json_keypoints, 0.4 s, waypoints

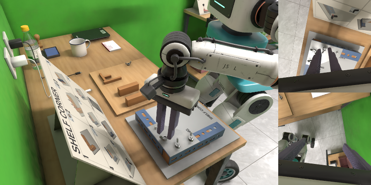R 349 -380 296, 0 0 -100, 0 -100 0, 128. L 453 461 98, 0 0 -100, 74 -67 0, 23. Base. Camera 570 831 548, -8 -77 -63, -99 11 0
{"right": {"points": [349.5, -380.4, 416.1, 349.5, -306.4, 296.2, 349.4, -454.4, 296.1]}, "left": {"points": [453.3, 460.9, 218.2, 469.3, 447.0, 98.2, 437.7, 475.6, 98.2]}, "base": [0.0, 0.0, 0.000]}

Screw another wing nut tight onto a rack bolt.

{"right": {"points": [349.5, -380.3, 416.1, 349.5, -306.2, 296.1, 349.4, -454.2, 296.1]}, "left": {"points": [453.1, 461.5, 218.6, 473.9, 466.0, 98.6, 432.4, 456.5, 98.6]}}
